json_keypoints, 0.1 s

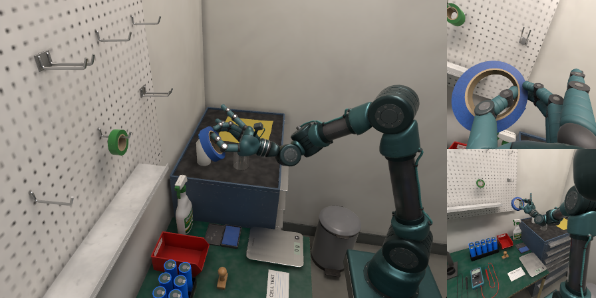R 657 -102 1265, 96 5 26, -5 -93 37, 6, tips 0 -14 143, 35 88 141, 12 9 144, -12 12 146, -35 78 145. Camera 465 756 1779, 16 -82 -55, -98 -19 0
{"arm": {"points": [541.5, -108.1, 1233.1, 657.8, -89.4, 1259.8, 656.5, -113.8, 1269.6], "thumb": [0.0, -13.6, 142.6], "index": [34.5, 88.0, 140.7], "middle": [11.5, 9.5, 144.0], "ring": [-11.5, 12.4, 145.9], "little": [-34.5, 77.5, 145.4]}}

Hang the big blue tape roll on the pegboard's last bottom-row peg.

{"arm": {"points": [572.3, -112.0, 1268.4, 682.2, -98.4, 1315.7, 679.9, -117.1, 1322.2], "thumb": [0.0, 6.5, 132.5], "index": [34.5, 88.7, 140.5], "middle": [11.5, -3.6, 139.0], "ring": [-11.5, -8.0, 136.1], "little": [-34.5, 77.9, 144.9]}}
